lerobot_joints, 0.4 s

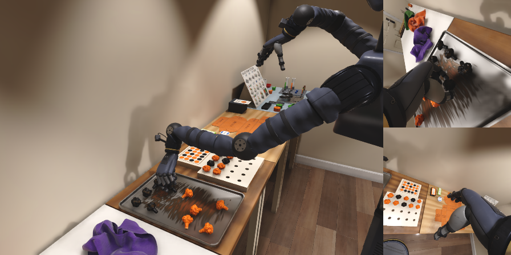R joints 120 15 -84 108 85 -96 93, 440 34 476, 0 0 -100, 100 0 0, 96, tips 15 -12 123, 21 106 124, 4 106 125, -13 107 122, -28 104 102. L joints 42 26 -11 46 -2 -99 84, 542 493 30, -20 -20 -96, 19 -97 16, 19, tips 15 -23 124, 16 -70 125, 6 -44 71, -10 -40 63, -21 -39 56. Torso joints 839. Base. Camera -187 1017 673, 69 -60 -40, -66 -75 1
{"right_j1.pos": 120.2, "right_j2.pos": 14.8, "right_j3.pos": -84.2, "right_j4.pos": 108.1, "right_j5.pos": 85.0, "right_j6.pos": -95.9, "right_j7.pos": 92.7, "right_grip.pos": 100, "right_thumb_x.pos": 14.9, "right_thumb_y.pos": -12.0, "right_thumb_z.pos": 123.1, "right_index_x.pos": 21.1, "right_index_y.pos": 105.6, "right_index_z.pos": 124.2, "right_middle_x.pos": 3.9, "right_middle_y.pos": 106.3, "right_middle_z.pos": 125.3, "right_ring_x.pos": -12.5, "right_ring_y.pos": 106.7, "right_ring_z.pos": 121.6, "right_little_x.pos": -28.1, "right_little_y.pos": 104.4, "right_little_z.pos": 102.2, "left_j1.pos": 41.8, "left_j2.pos": 25.6, "left_j3.pos": -11.1, "left_j4.pos": 45.8, "left_j5.pos": -1.9, "left_j6.pos": -99.1, "left_j7.pos": 83.8, "left_grip.pos": 20, "left_thumb_x.pos": 15.1, "left_thumb_y.pos": -23.1, "left_thumb_z.pos": 123.8, "left_index_x.pos": 15.7, "left_index_y.pos": -70.3, "left_index_z.pos": 124.9, "left_middle_x.pos": 6.4, "left_middle_y.pos": -43.9, "left_middle_z.pos": 70.6, "left_ring_x.pos": -9.7, "left_ring_y.pos": -40.1, "left_ring_z.pos": 62.5, "left_little_x.pos": -20.8, "left_little_y.pos": -39.0, "left_little_z.pos": 56.4, "t1.pos": 839.1, "forward.pos": 0.0, "left.pos": 0.0, "turn_left.pos": 0.0}

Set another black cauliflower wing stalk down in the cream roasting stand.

{"right_j1.pos": 120.2, "right_j2.pos": 14.9, "right_j3.pos": -84.1, "right_j4.pos": 108.3, "right_j5.pos": 85.0, "right_j6.pos": -95.9, "right_j7.pos": 92.8, "right_grip.pos": 100, "right_thumb_x.pos": 14.9, "right_thumb_y.pos": -12.0, "right_thumb_z.pos": 123.1, "right_index_x.pos": 21.1, "right_index_y.pos": 105.6, "right_index_z.pos": 124.2, "right_middle_x.pos": 3.9, "right_middle_y.pos": 106.3, "right_middle_z.pos": 125.3, "right_ring_x.pos": -12.6, "right_ring_y.pos": 106.7, "right_ring_z.pos": 121.6, "right_little_x.pos": -28.2, "right_little_y.pos": 104.3, "right_little_z.pos": 102.2, "left_j1.pos": 31.2, "left_j2.pos": 25.5, "left_j3.pos": -10.3, "left_j4.pos": 74.6, "left_j5.pos": -2.0, "left_j6.pos": -109.7, "left_j7.pos": 87.6, "left_grip.pos": 4, "left_thumb_x.pos": 15.9, "left_thumb_y.pos": -30.3, "left_thumb_z.pos": 122.9, "left_index_x.pos": 15.8, "left_index_y.pos": -62.3, "left_index_z.pos": 124.0, "left_middle_x.pos": 6.4, "left_middle_y.pos": -43.9, "left_middle_z.pos": 66.6, "left_ring_x.pos": -9.7, "left_ring_y.pos": -40.1, "left_ring_z.pos": 58.6, "left_little_x.pos": -20.6, "left_little_y.pos": -39.0, "left_little_z.pos": 53.7, "t1.pos": 839.3, "forward.pos": -0.2, "left.pos": 0.0, "turn_left.pos": 0.0}
